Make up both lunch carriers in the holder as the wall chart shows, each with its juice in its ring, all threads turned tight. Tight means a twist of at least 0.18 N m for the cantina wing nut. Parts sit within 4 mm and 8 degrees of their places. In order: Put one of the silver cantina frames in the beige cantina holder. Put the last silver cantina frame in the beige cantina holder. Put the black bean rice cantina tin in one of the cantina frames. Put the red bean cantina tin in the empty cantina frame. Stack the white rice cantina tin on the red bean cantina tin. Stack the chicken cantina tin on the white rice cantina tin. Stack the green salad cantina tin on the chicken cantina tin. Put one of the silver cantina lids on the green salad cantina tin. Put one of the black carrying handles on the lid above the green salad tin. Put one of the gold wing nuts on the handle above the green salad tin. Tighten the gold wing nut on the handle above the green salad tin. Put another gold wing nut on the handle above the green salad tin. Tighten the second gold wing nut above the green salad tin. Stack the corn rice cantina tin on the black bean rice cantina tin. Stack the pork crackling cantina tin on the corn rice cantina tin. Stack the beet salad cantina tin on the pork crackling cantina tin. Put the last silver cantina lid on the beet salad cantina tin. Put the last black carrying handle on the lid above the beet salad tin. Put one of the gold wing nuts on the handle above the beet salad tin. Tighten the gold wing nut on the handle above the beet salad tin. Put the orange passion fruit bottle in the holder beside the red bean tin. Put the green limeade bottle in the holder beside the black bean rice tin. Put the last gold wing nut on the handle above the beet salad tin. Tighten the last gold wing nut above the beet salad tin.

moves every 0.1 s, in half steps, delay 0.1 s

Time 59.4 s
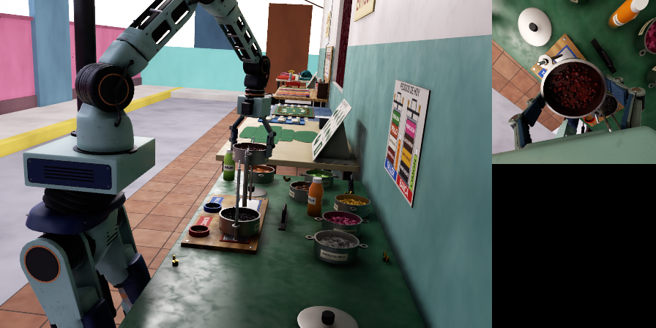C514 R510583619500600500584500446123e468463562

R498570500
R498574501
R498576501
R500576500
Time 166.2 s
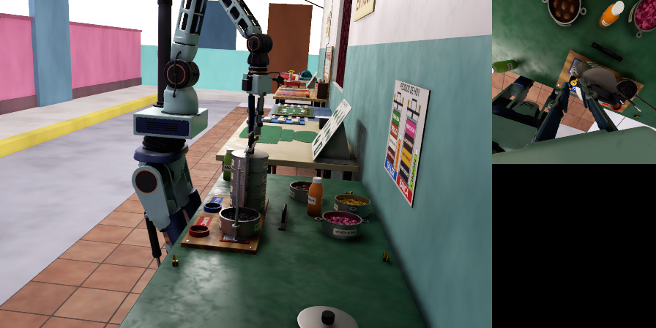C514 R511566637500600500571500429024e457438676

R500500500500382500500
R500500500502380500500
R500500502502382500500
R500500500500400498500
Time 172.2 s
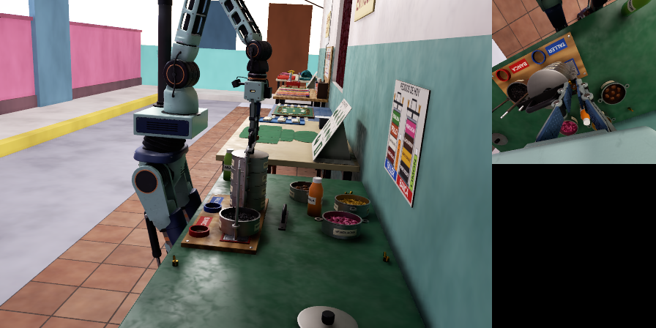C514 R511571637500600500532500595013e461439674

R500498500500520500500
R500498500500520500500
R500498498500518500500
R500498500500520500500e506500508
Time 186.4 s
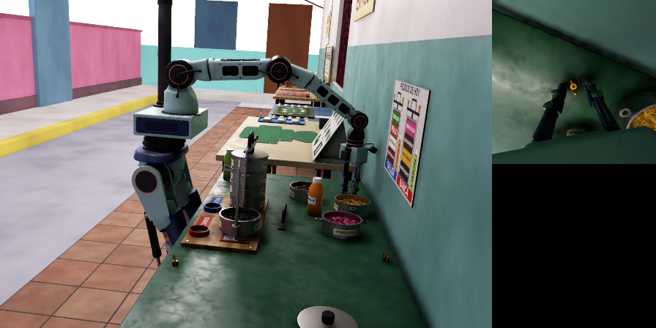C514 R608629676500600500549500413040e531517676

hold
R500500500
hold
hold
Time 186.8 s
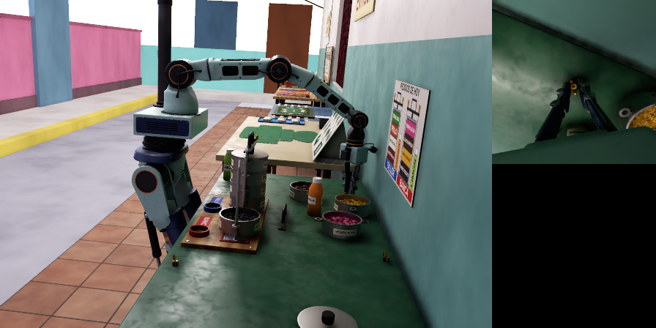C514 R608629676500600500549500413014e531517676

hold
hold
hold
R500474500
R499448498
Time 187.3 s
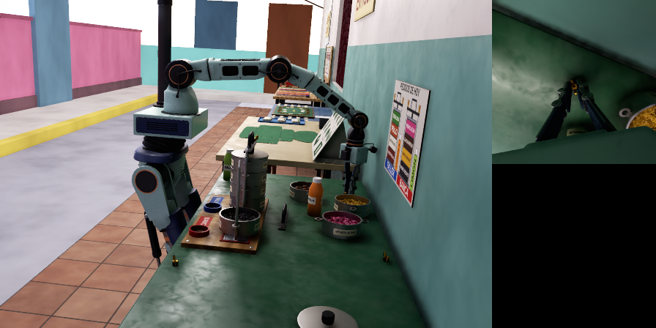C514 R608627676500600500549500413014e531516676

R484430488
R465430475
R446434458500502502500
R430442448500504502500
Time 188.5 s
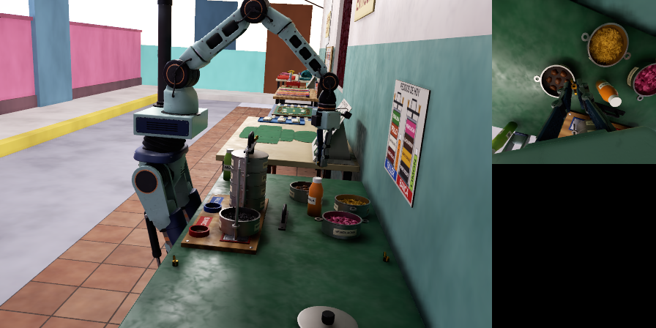C514 R568590646501600500545499411014e502463661

R423448443
R425448443500502502500
R425448443500502502500
R425450443500502502500
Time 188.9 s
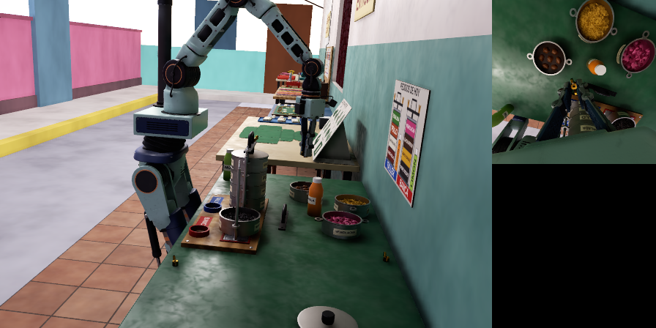C514 R551578633501600500543500410014e488453658

R425450443500504502500
R425450443
R423448443
R423448443501502502500
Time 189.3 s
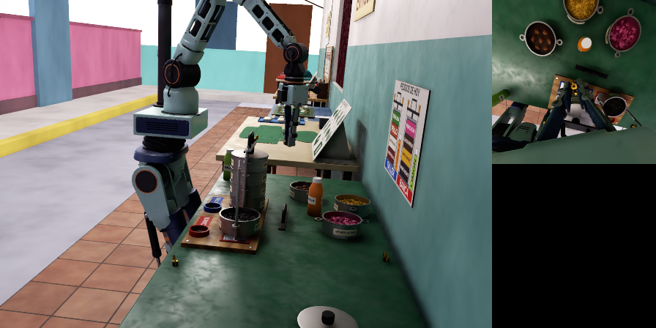C514 R537569622501600500542500409014e474446659

R423450443
R425454443500504502500
R423458443
R425466443500502502500
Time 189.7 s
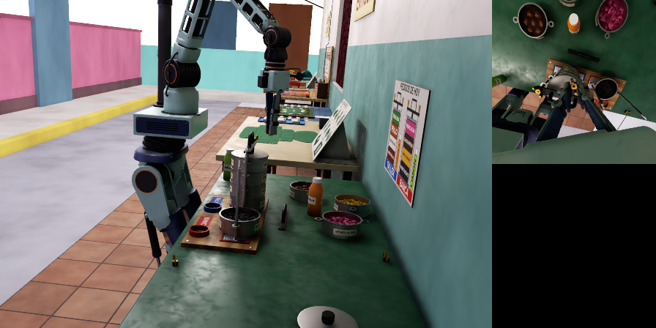C514 R520558610500600500540500408014e463442661

R441488455
R458508467
R477520482
R491522494
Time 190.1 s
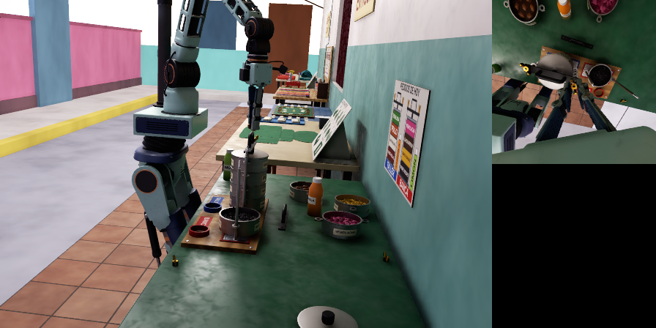C514 R508556601500600500539500408014e461442659

R500514500500502500500
hold
R500500500
hold
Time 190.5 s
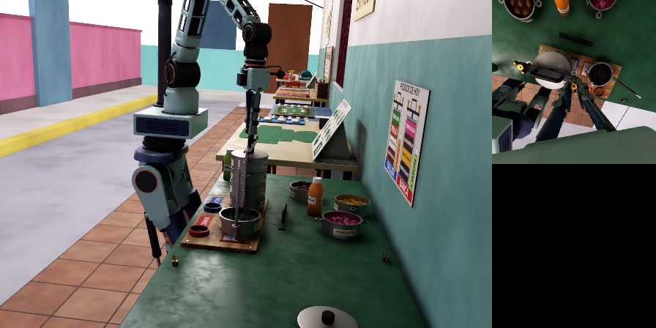C514 R507559601500600500538500408014e461442658

hold
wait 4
R496516499
R494530499
R492534500
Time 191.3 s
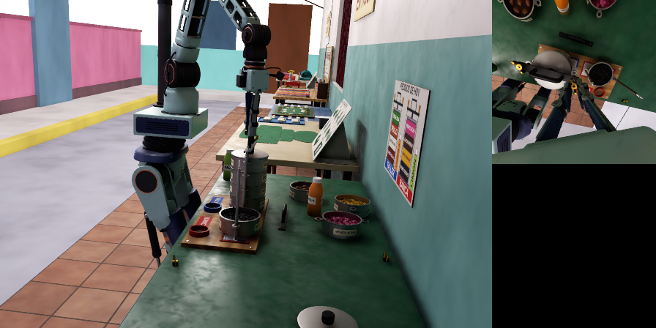C514 R507562601500600501538501408014e462443657

R492528500
R496520499
R498516500
R500512500
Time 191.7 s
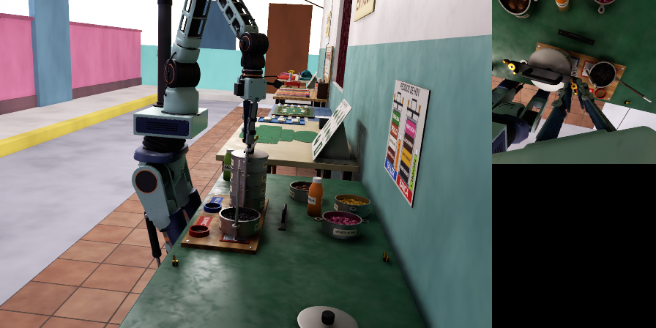C514 R506568601500600501538501408014e464444655

R500510500
R500506500
hold
hold
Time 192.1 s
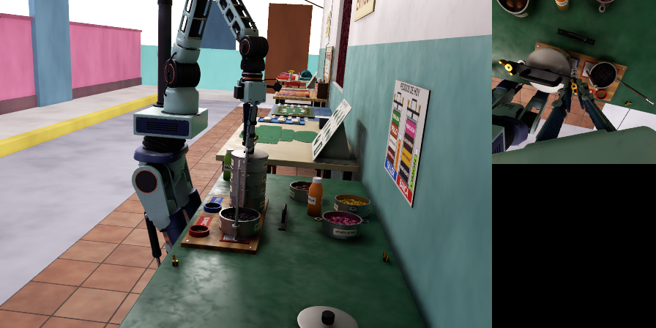C514 R506569601500600501538501408014e464444654

R500504500
R500510500
R500512500
R500510500
R500506500
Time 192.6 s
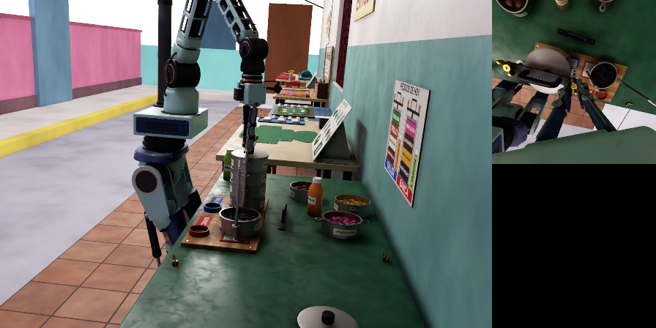C514 R506570600500600500538500408014e465445654

R500506500500508500500
R500506500500546500500
R500506500500586500500
R500506500500606502500
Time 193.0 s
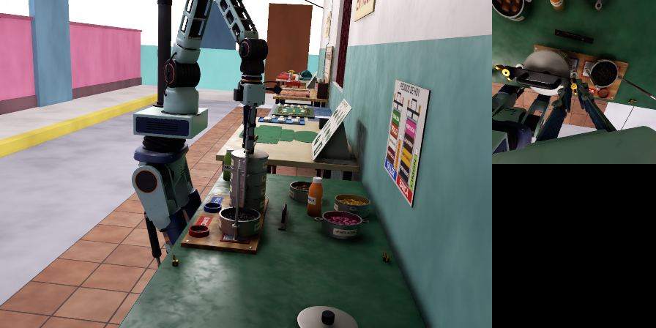C514 R506570600500600500516500401014e466445655

R500506500500610502500
R500506500500610502500
R500506500500610502500
R498506500500610502500
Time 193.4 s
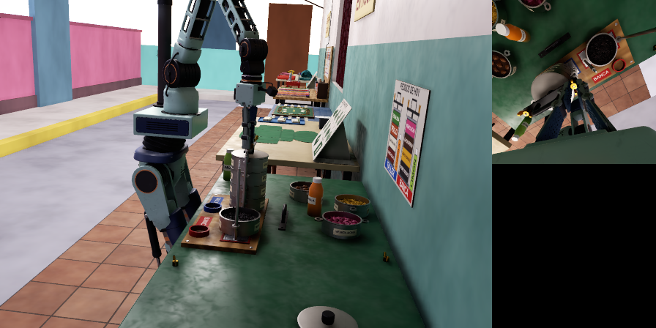C514 R506570601500600500440500420014e469445657

R498506500500610502500
R498506500500610502500
R498506500500612502500
R498504500500612502500
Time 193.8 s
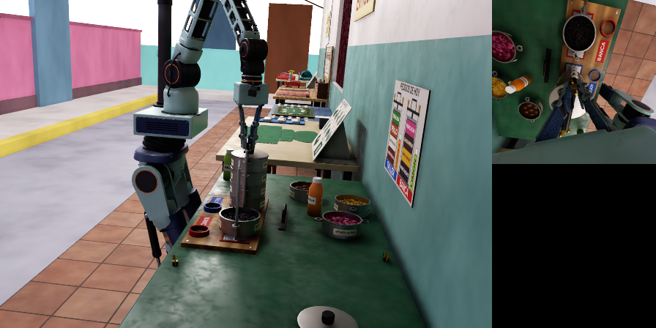C514 R506571601500600500401500490014e473445660

R498504500500608502500
R498504500500608502500
R498504500500610502500
R498504500500612502500
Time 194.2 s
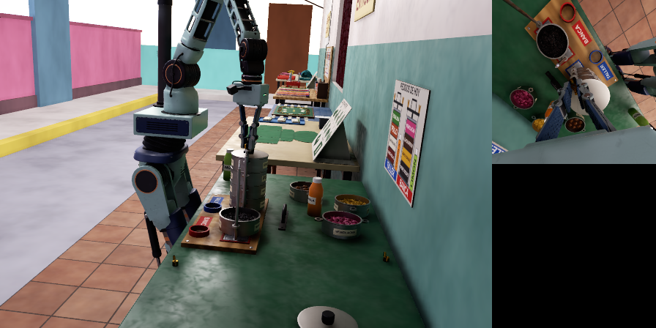C514 R506571601500600500424500565014e477446662

R498504500500610502500
R498504500500610502500
R498504500500610502500
R498504500500610502500
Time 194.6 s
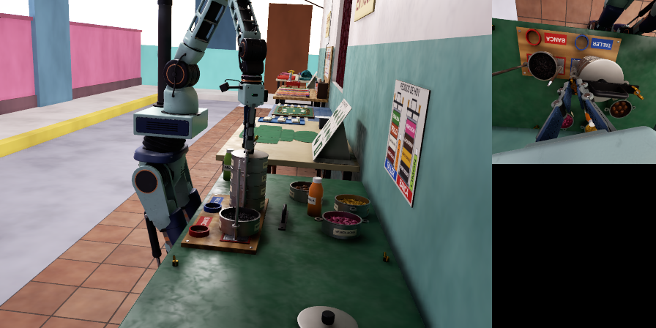C514 R506571601501600500497500600014e482448666

R498504500500604502500
R498504500500564502500
hold
R499504498500504502500
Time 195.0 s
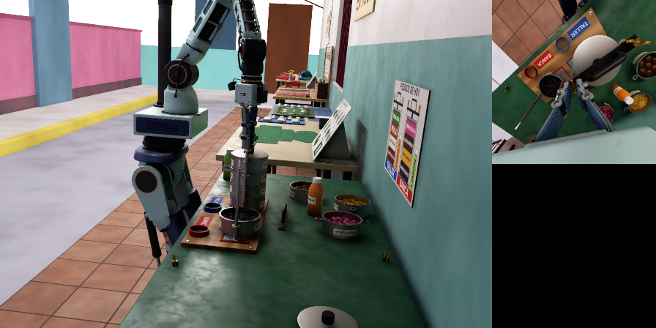C514 R506571601501600500553499585014e485449668

hold
R498504500500500502510
hold
hold
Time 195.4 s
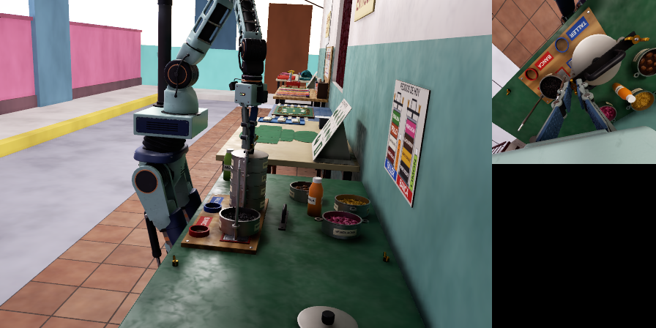C514 R506571601500600500553500585018e486449669

hold
R500496500500492500500
R500478500500452498500
R502460500500406498500
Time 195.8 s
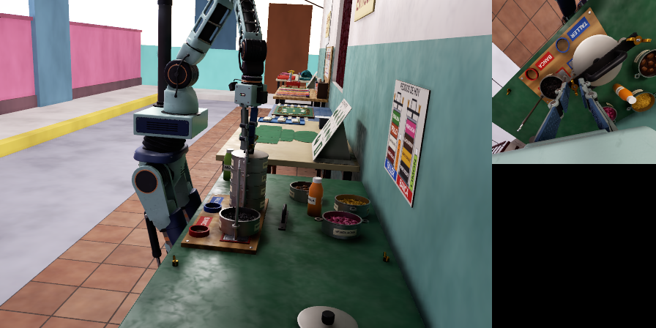C514 R506570601500600500547500588024e483448668

R500468500500384500500
R500490500500382500500
R500502500502382500500
R500500500502382500500
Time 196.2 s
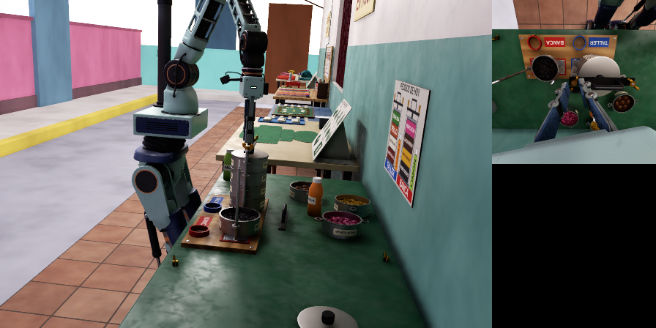C514 R506565601500600500464500593024e476445666

R500500500500382500500
R500500500500382498500
R500500500502382499500
R500500500502382500500
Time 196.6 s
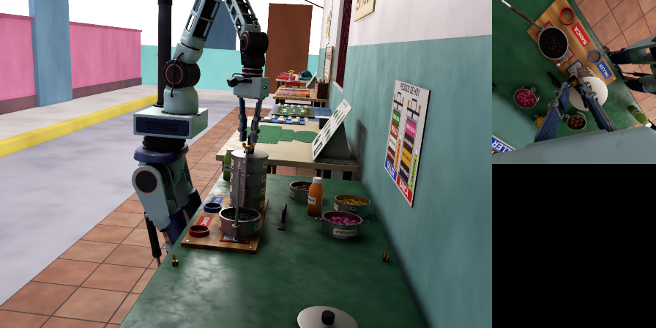C514 R506565601500600500405500530024e472444663

R500500500500382500500
R500500500500380498500
R500500500500382498500
R500500500500380500500
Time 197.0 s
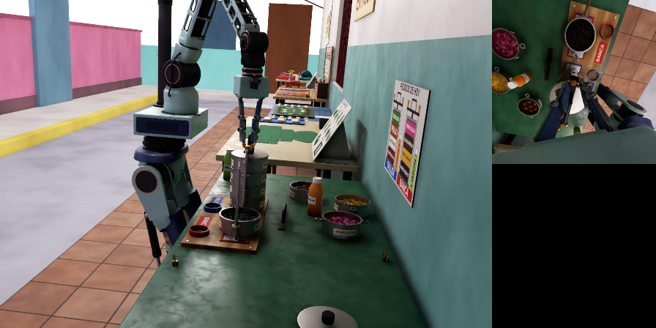C514 R506565600500600500417500444024e468443660

R500500500500382500500
R500500500502382500500
R500500500502382500500
R500502500500382498500
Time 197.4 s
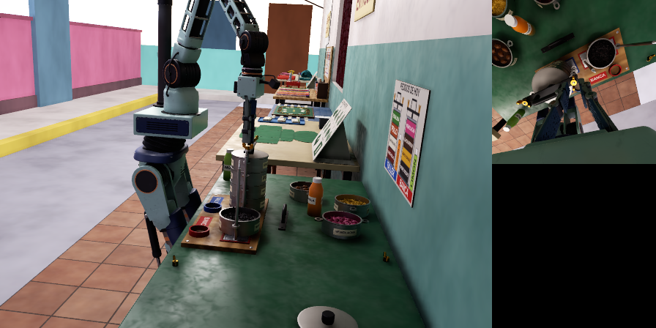C514 R506565600500600500492500400024e466443658

R500500500500382498500
R500500500500380500500
R502500500500382500500
R500500500500382498500
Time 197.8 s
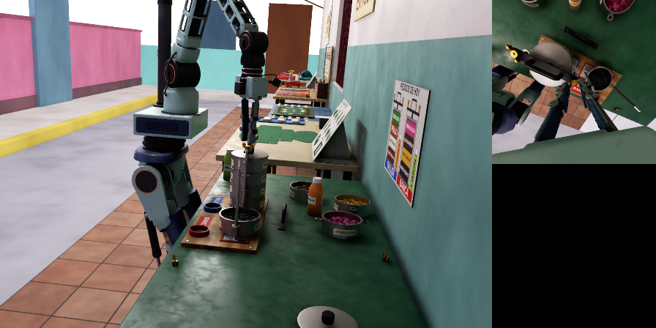C514 R506565600500600500573500431024e463443656

R500500500500382498500
R500500500500380500500
R500500502500380500500
R500500500500386498500
